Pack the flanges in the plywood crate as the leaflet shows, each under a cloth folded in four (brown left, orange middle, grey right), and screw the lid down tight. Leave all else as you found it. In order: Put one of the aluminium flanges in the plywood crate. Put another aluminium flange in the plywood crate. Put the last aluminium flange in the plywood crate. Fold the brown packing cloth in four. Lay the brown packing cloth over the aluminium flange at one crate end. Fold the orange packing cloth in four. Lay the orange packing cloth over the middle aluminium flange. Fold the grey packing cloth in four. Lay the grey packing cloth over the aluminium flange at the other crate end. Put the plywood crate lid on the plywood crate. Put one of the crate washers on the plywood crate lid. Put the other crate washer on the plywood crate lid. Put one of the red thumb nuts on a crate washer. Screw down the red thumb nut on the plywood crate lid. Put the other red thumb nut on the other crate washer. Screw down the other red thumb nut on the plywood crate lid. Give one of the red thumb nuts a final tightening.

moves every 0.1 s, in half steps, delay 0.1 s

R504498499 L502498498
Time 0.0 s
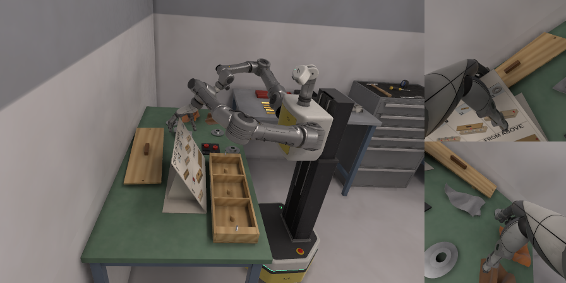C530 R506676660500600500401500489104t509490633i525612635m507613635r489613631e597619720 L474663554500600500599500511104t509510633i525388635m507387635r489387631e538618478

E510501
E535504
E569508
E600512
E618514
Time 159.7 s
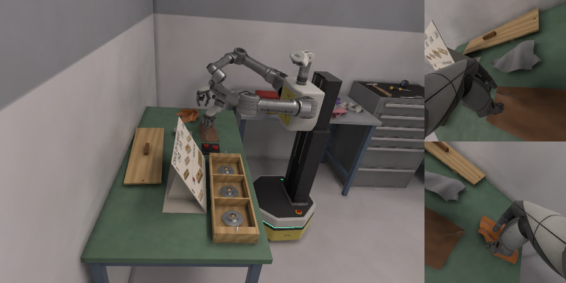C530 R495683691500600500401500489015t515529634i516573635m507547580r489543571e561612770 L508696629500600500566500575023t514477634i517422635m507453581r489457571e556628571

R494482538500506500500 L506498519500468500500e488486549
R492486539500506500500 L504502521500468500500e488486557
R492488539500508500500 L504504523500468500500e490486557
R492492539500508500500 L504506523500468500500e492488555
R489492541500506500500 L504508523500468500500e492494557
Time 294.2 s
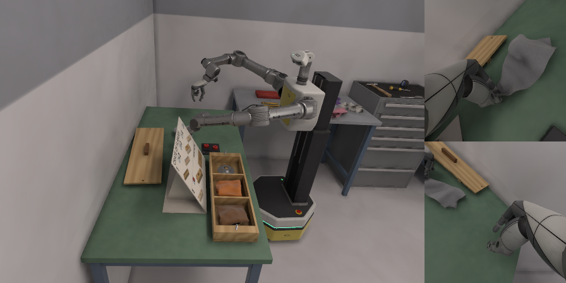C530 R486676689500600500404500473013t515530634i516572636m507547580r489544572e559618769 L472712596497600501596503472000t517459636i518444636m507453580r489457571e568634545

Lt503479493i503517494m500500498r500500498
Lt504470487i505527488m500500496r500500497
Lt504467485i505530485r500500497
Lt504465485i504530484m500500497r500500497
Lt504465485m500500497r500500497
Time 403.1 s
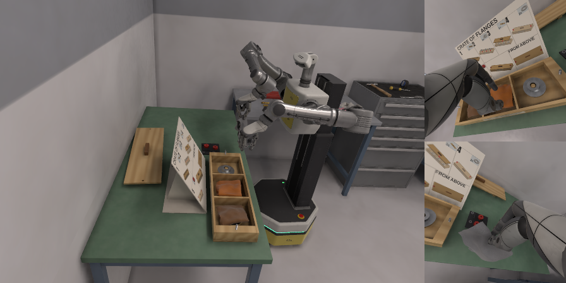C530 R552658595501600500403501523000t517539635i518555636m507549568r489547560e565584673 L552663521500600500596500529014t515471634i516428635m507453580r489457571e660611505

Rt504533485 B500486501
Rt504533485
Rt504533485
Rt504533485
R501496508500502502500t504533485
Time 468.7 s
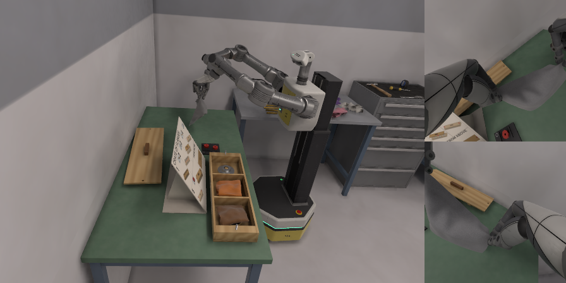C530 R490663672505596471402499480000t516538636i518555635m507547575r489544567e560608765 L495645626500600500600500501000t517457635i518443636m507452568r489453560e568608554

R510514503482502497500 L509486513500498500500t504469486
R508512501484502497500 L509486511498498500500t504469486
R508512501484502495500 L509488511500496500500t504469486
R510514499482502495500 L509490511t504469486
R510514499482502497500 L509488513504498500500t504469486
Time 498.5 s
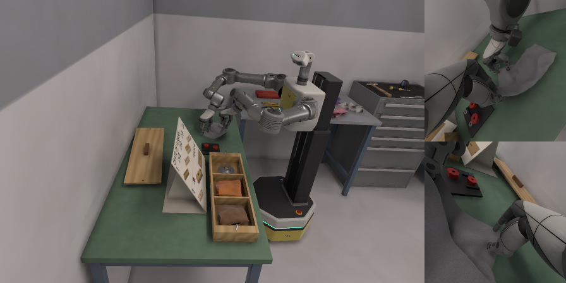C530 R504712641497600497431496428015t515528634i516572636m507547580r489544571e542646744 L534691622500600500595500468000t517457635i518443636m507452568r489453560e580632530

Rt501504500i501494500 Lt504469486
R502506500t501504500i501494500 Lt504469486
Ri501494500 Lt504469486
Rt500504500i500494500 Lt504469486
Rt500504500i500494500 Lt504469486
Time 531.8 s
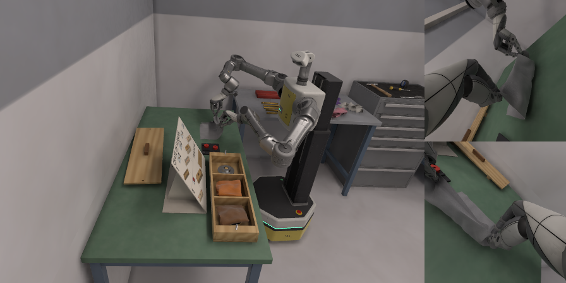C530 R521694673500600500405500469000t518545633i519558634m507549568r489546560e555626766 L528691625443581513556550434000t517457635i518443636m507452568r489453560e598671520

R524518504t503524489 L526520506497484480500t504470486
R520514503t503524489 L520516503497486484500t504470486
R516510503t503524489 L514510503497490490500t504470486
Rt503524489 L508504503498496494500t504470486
R504500500t503524489 Lt504470486
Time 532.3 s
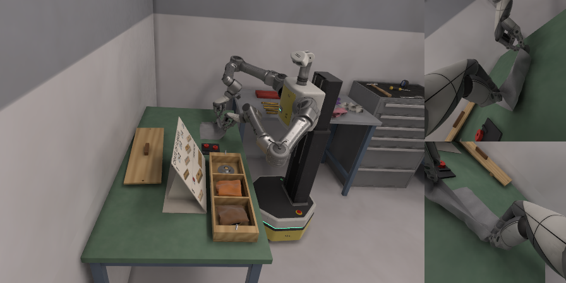C530 R525697674500600500405500469000t518545633i519558634m507549568r489546560e555627767 L533695626453588507568541440000t517457635i518443636m507452568r489453560e594674523

Rt503524489 Lt504470486
Rt503524489 Lt504470486
Rt503524489 Lt504470486
Rt503524489 Lt504470486
Rt503524489 Lt504470486
R498498500t503524489 L498498500500498498500t504470486
R494498500t503524489 L492498499500494494500t504470486
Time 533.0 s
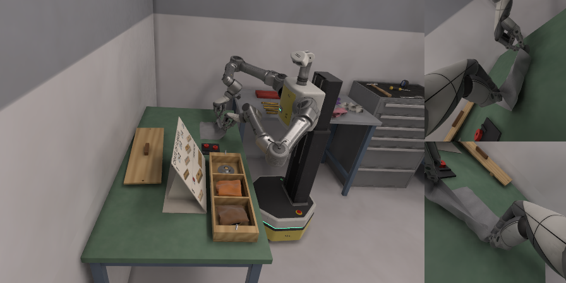C530 R525697673500600500405500469000t518545633i519558634m507549568r489546560e555627767 L533695626454589507569540440000t517457635i518443636m507452568r489453560e594674524

R488498501t503524489 L484500501501492490500t504470486
R482498501t503524489 L476500500499490488500t504470486
R478498500500502502500t503524489 L472496502499490486500t504470486
R478498500t503524489 L472498502499488484500t504470486
R478498500500502500500t503524489 L470498500499488484500t504470486
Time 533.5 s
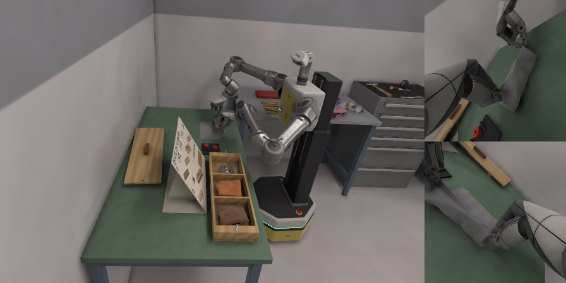C530 R520697673500600500405500470000t518545633i519558634m507549568r489546560e554628766 L526695626465594503579531447000t517457635i518443636m507452568r489453560e587672528

R478498500500502500500t503524489 L470498500501488484500t504470486
R478498500500502502500t503524489 L470498500501488484500t504470486e474500526
R478498500498504502500t503524489 L470498500499488484500t504470486
R478500500t503524489 L470500498499490486500t504470486
R478502500500502500500t503524489 L472504500499494488500t504470486
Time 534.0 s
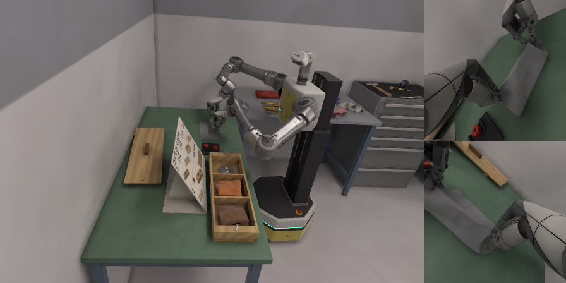C530 R513697673500600499404500472000t518545633i519558634m507549568r489546560e554629765 L518696626479598500588518456000t517456635i518443636m507452568r489453560e580670535

R480502499500504500500t503524489 L472506498501498490500t504470486
R480502499t503524489 L472506498501498490500t504470486
R478502498500504502500t503524489 L472506498501498490500t504470486
R478502500t503524489 L472506498501498490500t504470486
R480502501500504500500t503524489 L472506498501496490500t504470486
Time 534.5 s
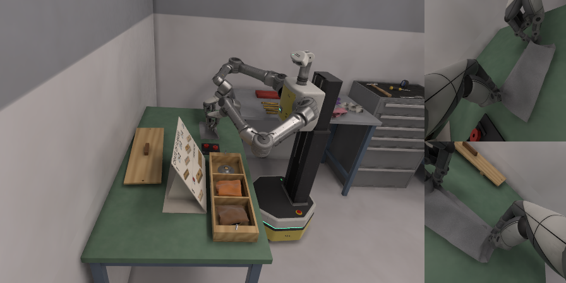C530 R507699673500600500403500475000t518545633i519558634m507549568r489546560e552630763 L510698626490599500590509457000t517456635i518443636m507452568r489453560e576669539

R478502500500504500500t503524489 L472506498499496490500t504470486
R478502500t503524489 L474506498501498490500t504470486
R480502499500504502500t503524489 L474506498501498492500t504470486
R484506499t503524489 L474510498500500494500t504470486
R488512499500504500500t503524489 L476514496500502496500t504470486e491510517
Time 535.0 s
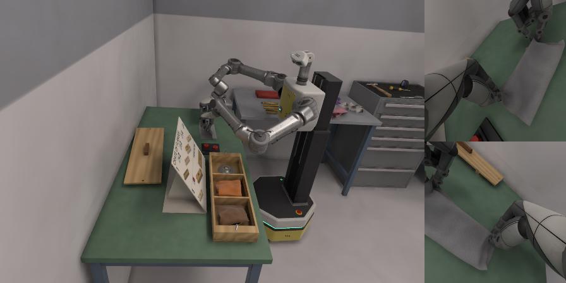C530 R501700673500600500402500478000t518545633i519558634m507549568r489546560e551631761 L503701625499600500591501459000t517456635i518443636m507452568r489453560e572669543

R494516500t503524489 L480516497500502498500t504470486e495516514
R498518500500502502500t502524489 L484518497500504500500t504470486
R506520500500502502500t502524489 L492518497t504470486
R514522501t502524489 L500518498t504470486
R516520501t502524489e498504498 L504516498t504470486
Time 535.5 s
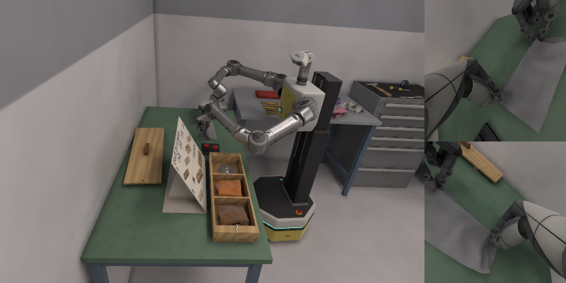C530 R501706673500600499402500480000t518545633i519558634m507549568r489546560e550635760 L499706625500600500590500457000t517456635i518443636m507452568r489453560e572672545

R516518501t502524489e498506498 L506512500t504470486
R514514501t502524489 L506510500t504470486
R512512501t502524489 L506508500t504470486
Rt502524489 Lt504470486
R504500500t502524489 Lt504470486
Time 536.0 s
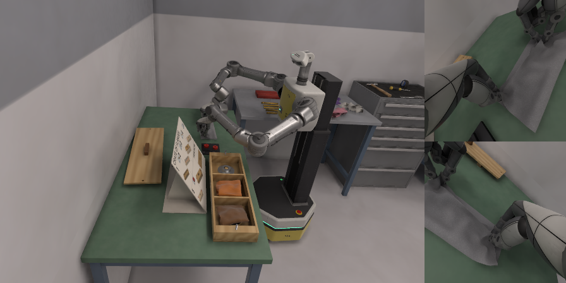C530 R503710673500600499402500480000t518545633i519558634m507549568r489546560e550636760 L500709625500600500590500457000t517456635i518443636m507452568r489453560e573673544

Rt502524489 Lt504470486
Rt502524489 Lt504470486
Rt502524489 Lt504470486
Rt502524489 Lt504470486
Rt502524489 Lt504470486
Rt502524489 Lt504470486
Rt502524489 Lt504470486
Rt502524489 Lt504470486
Rt502524489 Lt504470486
Rt502524489 Lt504470486
Rt502524489 Lt504470486
Rt502524489 Lt504470486
R502494500500500506500t502524489 Lt504470486
R504488500499502512500t502524489 Lt504470486
R504482500497504518500t502524489 Lt504470486
R504478500496504524500t502524489 Lt504470486
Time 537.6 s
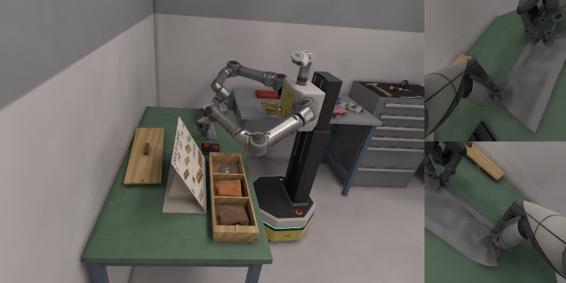C530 R503708673494600499402494481000t518545633i519558634m507549568r489546560e550635761 L500709625500600500590500457000t517456635i518443636m507452568r489453560e573673544

R504476500496504528500t503524489 Lt504470486
R504478498496504528500t503524489 Lt504470486
R504482498496504528500t503524489 Lt504470486
R502486500496504530500t503524489 Lt504470486
R502488500496504530500t503524489 Lt504470486
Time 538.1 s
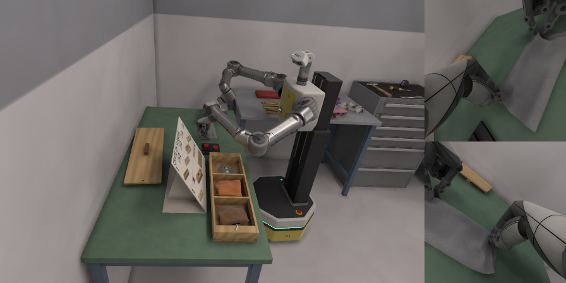C530 R502703672469595495406469486000t518545633i519557634m507549568r489546560e551637762 L500709625500600500590500457000t517456635i518443636m507452568r489453560e573673544

R502488500498506530500t503524489 Lt504470486
R504490498498506528500t503524489e488498477 Lt504470486
R507496490496502524500t503524489e476428440 Lt504470486
R509498487497500518500t503524489e470360390 Lt504470486
R502490502499502512500t503524489i504477489e483348372 Lt504470486
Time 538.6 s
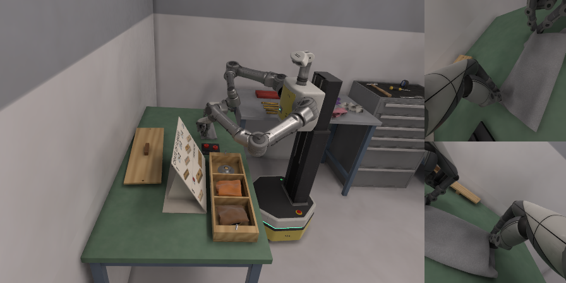C530 R502701671447584493416446490000t518545633i519557634m507549568r489546560e546624750 L500709625500600500590500457000t517456635i518443636m507452568r489453560e573673544

R495488512502504506500t503524489e498404420 Lt504470486
R497492510502504502500t503525489e500468468 Lt504470486
Rt503525488 Lt504470486
Rt503526488i505477489 Lt504470486
Rt503526488 Lt504470486
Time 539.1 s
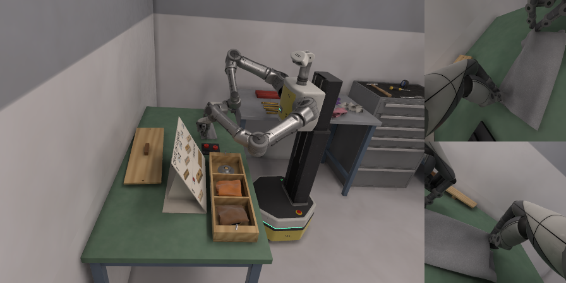C530 R501699672443582493419442491000t518544634i518556634m507549568r489546560e546611739 L500709625500600500590500457000t517456635i518443636m507452568r489453560e573673545

Rt503526488 Lt504470486
Rt503527488 Lt504470486
Rt503527488i505477488 Lt504470486
Rt503527488 Lt504470486
Rt503527488 Lt504470486
Rt503527488 Lt504470486
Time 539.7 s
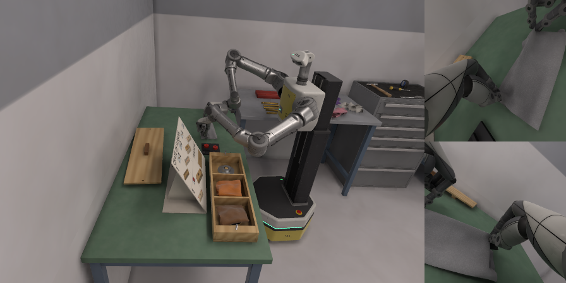C530 R501699672443582494419443491000t517544634i518556634m507549568r489546560e546611739 L500709625500600500590500457000t517456635i518443636m507452568r489453560e573673544

Rt503527488 Lt504470486
R500502502t503527488 Lt504470486
R498506502t503527488i505476488 Lt504470486
R496508502t503527488e497504490 Lt504470486
R496508502t503527488e497496484 Lt504470486
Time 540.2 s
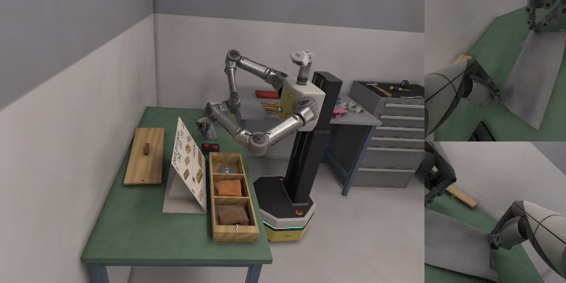C530 R501701672443582494418443491000t517544634i518557634m507549568r489546560e546612739 L500709625500600500590500457000t517456635i518443636m507452568r489453560e573673544

R496508502t503527488e497494482 Lt504470486
R498508502t503527488e495498484 Lt504470486
R500508500502500498500t503527488e497502488 Lt504470486
R500510500t503527488i505475488e497504490 Lt504470486
R502510500500502498500t503527487e496506494 Lt504470486
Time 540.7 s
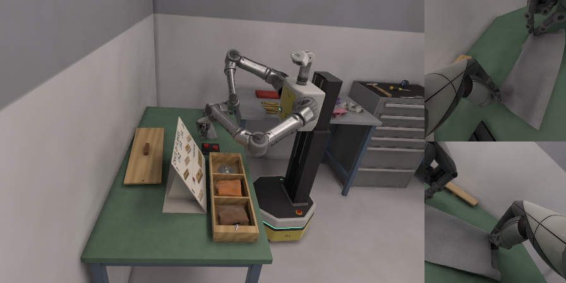C530 R499703672444583494418444491000t517544634i518557635m507549568r489546560e545611735 L500709625500600500590500457000t517456635i518443636m507452568r489453560e573673544

R506508500500502498500t503527487e496506498 Lt504470486
R508508501500500496500t503528487i505475487e496506494 Lt504470486
R506508500500500496500t503528487e498504500 Lt504470486
R506506500500500496500t503527487e498504500 Lt504470486
R508508501500500494500t503527487 Lt504470486
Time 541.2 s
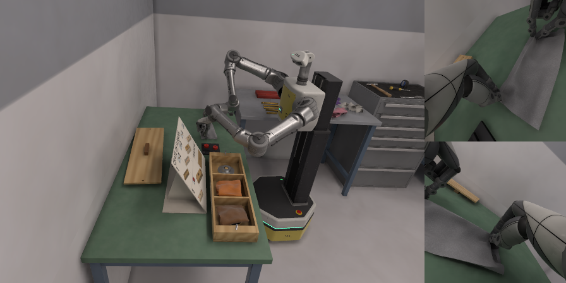C530 R501706672446584495416446491000t518544634i518557635m507549568r489546560e545612734 L500709625500600500590500457000t517456635i518443636m507452568r489453560e573673544

R508506499500500494500t503527487 Lt504470486
R508506499500500494500t503527488 Lt504470486
R510506501500500494500t503527488 Lt504470486
R508506501500500494500t503527487 Lt504470486
R508506501502500494500t503527487 Lt504470486
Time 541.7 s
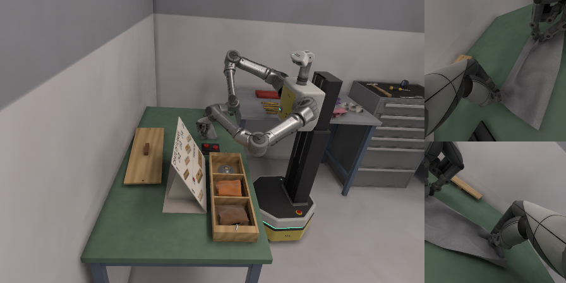C530 R503708672451587495413451491000t518545634i518557635m507549568r489546560e545612734 L500709625500600500590500457000t517456635i518443636m507452568r489453560e573673544

R506504500502500494500t503527488 Lt504470486
Rt503527488 Lt504470486
Rt503527488 Lt504470486
Rt503527487 Lt504470486
Rt503527487 Lt504470486
Rt503527487 Lt504470486
Rt503527488 Lt504470486
Rt503527488 Lt504470486
Rt503527488 Lt504470486
Rt503527487 Lt504470486
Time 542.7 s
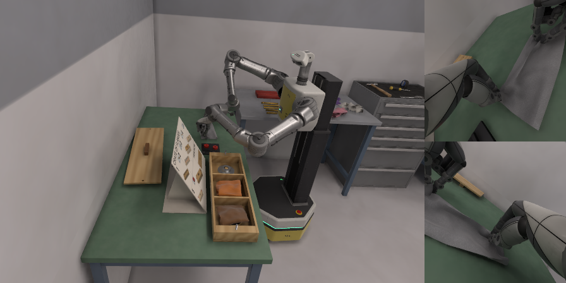C530 R503709672454589496412454491000t518545634i518557635m507549568r489546560e545611734 L500709625500600500590500457000t517456635i518443636m507452568r489453560e573673544

Rt503527487 Lt504470486
Rt503527487 Lt504470486
Rt503527487 Lt504470486
Rt503527488 Lt504470486
Rt503527488 Lt504470486
Rt503527488 Lt504470486
Rt503527487 Lt504470486
Rt503527487i505474487 Lt504470486
Rt503527487 Lt504470486
Rt503527488 Lt504470486
Rt503527488 Lt504470486
Rt503527488 Lt504470486
Rt503527487 Lt504470486
Rt503527487 Lt504470486
Rt503527487 Lt504470486
Rt503527487 Lt504470486
R502498500500500496500t503527487 Lt504470486
R500498500501500490500t503527487 Lt504470486
R498498500501500484500t503527488 L502500498t504470486
R498500502501500480500t503527487 L500500498t504470486
R498498502502500478500t503527487 L500500500t504470486
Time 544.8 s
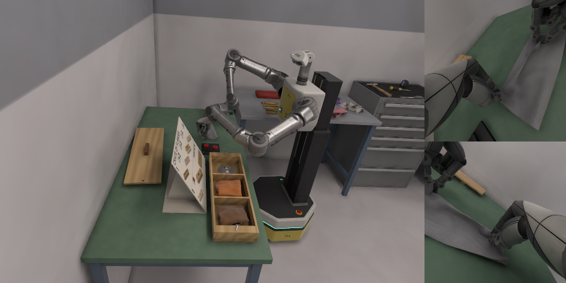C530 R503710672462592497408461490000t518545634i518557635m507549568r489546560e546608735 L500709625500600500590500457000t517456635i518443636m507452568r489453560e573673544

R498498502502500476500t503527487 L500500500t504470486
R498500502502498476500t503527487 Lt504470486
R498498500502498476500t503527487 L500500498t504470486
R498498500502500476500t503527487 L500500500498500500500t504470486
R498498502502500476500t503527487 L500500500t504470486
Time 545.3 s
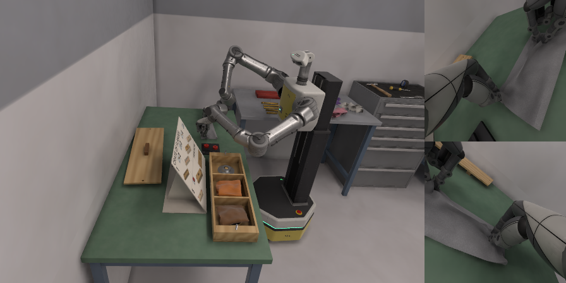C530 R503710672482598498402482489000t518545634i518558635m507549568r489546560e548603736 L499710625500600500590500457000t517456635i518443636m507452568r489453560e573673545

R498500502502500478500t503527487 Lt504470486
R498500502501500482500t503526487e503490490 L500500498t504470486
R498500502501500486500t503526487 Lt504470486
R500498502501500490500t503526488 Lt504470486
R502498502t503526488 Lt504470486
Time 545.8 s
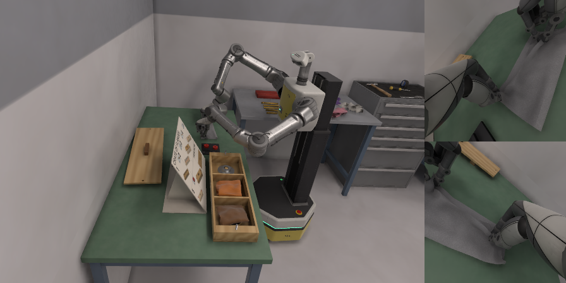C530 R502711672498600499401498490000t518546634i518558635m507549568r489546560e549600735 L499710624500600500590500457000t517456635i518443636m507452568r489453560e573673545

Rt503526488 Lt504470486
Rt503526488 Lt504470486
Rt503526488 Lt504470486
R502500502t503526488 Lt504470486
Rt503526488 L502498500t504470486
R502502502t503526488 Lt504470486
Rt503526488 Lt504470486
Rt503526488 Lt504470486
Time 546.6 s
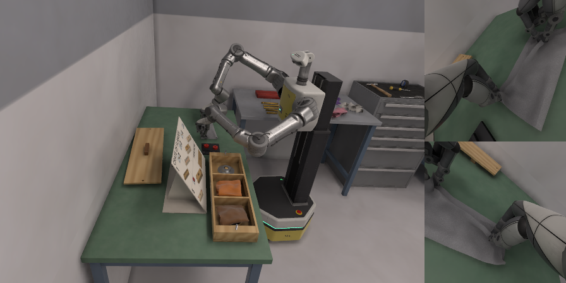C530 R502711672500600499401500490000t518546634i518558635m507549568r489546560e549601735 L499710624500600500590500457000t517456635i518443636m507452568r489453560e573673545

Rt503526488 Lt504470486
Rt503526488 Lt504470486
Rt503526488 Lt504470486
Rt503526488 Lt504470486
Rt503526488 Lt504470486
Rt503526488 Lt504470486
Rt503526488 Lt504470486
Rt503526488 Lt504470486
Rt503524489i505476488m500500501 Lt504470486
Rt500509496i502490495m500500502r500499504 Lt504470486
Rt498490500i500508499m500499506r500497507 Lt504470486
Rt497482501i499515500m500499506r500498507 Lt504470486
Rt497481501i498516501r500499506 Lt504470486
Rt498488501i498511501m500500502r500500505 Lt504470486
Rt499497500i499503500m499500502 Lt504470486
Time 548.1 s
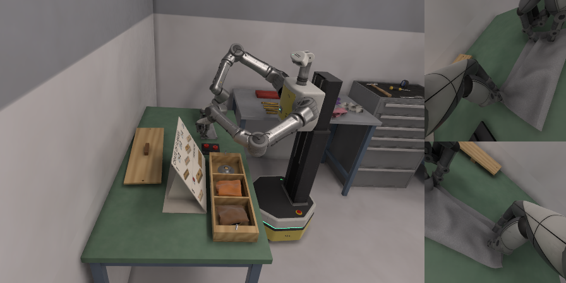C530 R503711672500600499401500490016t515528634i516573636m507548575r489544569e549601735 L499710624500600499590500457000t517456635i518443636m507452568r489453560e573673545

Ri500499500m499500502 Lt504470486
Rm500500502 Lt504470486
R502500500m500500502 Lt504470486
Rm500500502 Lt504470486
R502500500m500500502 Lt504470486
R502500500m500500502 Lt504470486
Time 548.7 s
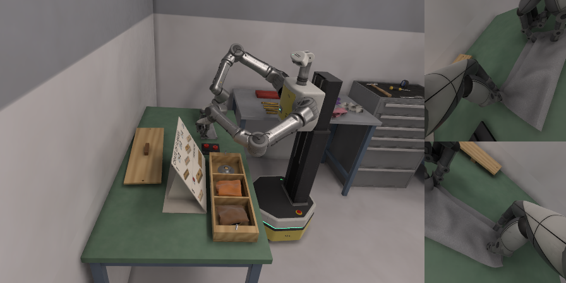C530 R502711672500600499401500490017t515527634i516574636m507547578r489544572e549601735 L499710624500600499590500457000t517456635i518443636m507452568r489453560e573673545

R502502500m500500502 Lt504470486
Lt504470486
Lt504470486
R504500500 Lt504470486
Lt504470486
R502500500 Lt504470486
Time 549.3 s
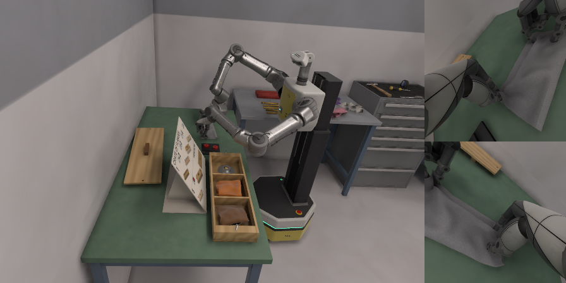C530 R503712672500600499401500490017t515527634i516574636m507547580r489544572e549601735 L499710624500600499590500457000t517456635i518443636m507452568r489453560e573673545

Lt504470486
Lt504470486
Lt504470486
Lt504470486
Lt503473488i505529486r500501501
Lt501487494i502514494m500501505r500502504
Lt499506499i499493499m500501506r500503508
Lt498514499i498484500m500502509r500503510
Ri500499499 Lt497515500i498485499m500500507
Lt498511501m500500506
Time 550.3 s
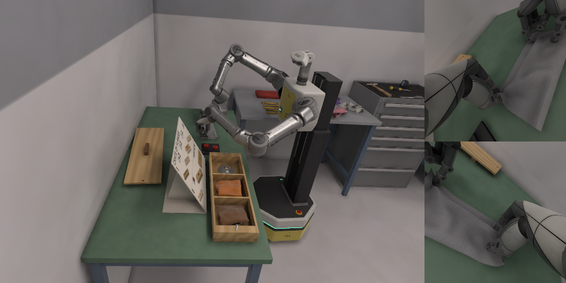C530 R503712672500600499401500490017t515527634i516574636m507547580r489544572e549601735 L499710624500600499590500457005t516464634i517433636m507454576r489457570e573673545

Lt499503501i499498500m500500502
Rt500501499 Lm500500501
Lt500499500i500501500
Ri500501501
Rt500503500i500499500
Rt501508499i501494499m500500498r500500498
Rt501513497i501488497m500500496r500500497
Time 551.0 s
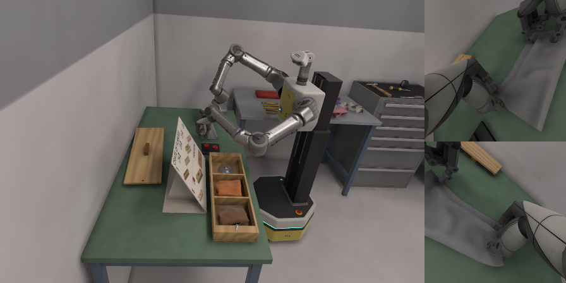C530 R503712672500600499401500490014t515530634i517573635m507547580r489544571e549601735 L499710624500600499590500457014t515471635i516428635m507453580r489457571e573673545

Rt501509498i501491498r500500497
Rt500503500i500497500m500500497r500500497
Rt499498501i500503501m500500497r500500497
Rt499497501i499503501m500500497r500500497
Rm500500497r500501497
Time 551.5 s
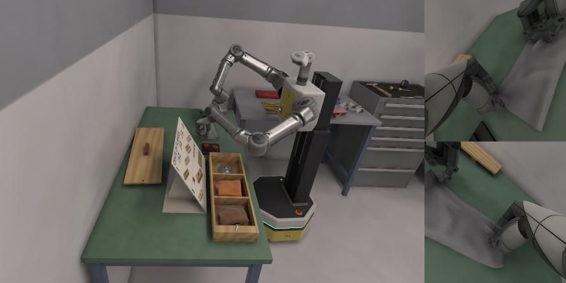C530 R503712672500600499401500490002t517538632i518565634m507548574r489544566e549601735 L499710624500600499590500457014t515471635i516428635m507453580r489457571e573673545

Rt499498501i499502501m500500499r500501499
Rt499498501i499502501m500500501r500500501
R502496500m500500503r500500503 L502496500
R502488500m500500504 L502488500
R502480500r500500502 L502480500
R502472500t500497500i500502500m500499504r500499504 L504470500
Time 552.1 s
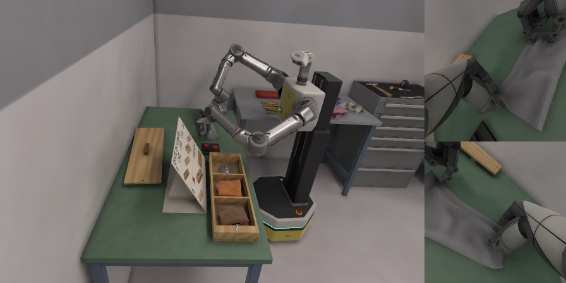C530 R502711672500600499401500490007t516535634i516568635m507547576r489544567e550600735 L499709624500600499590500457014t515471635i516428635m507453580r489457571e573672545

R498466502t499493500i500505500m500499504r500499504 L506464498
R494460502m499500502 L510462495500496500500
R492460499502498500500m499501501 L513464491500492500500
R490462497 L515464489502490500500
R488462497m500500501 L517464487500490500500e503490492
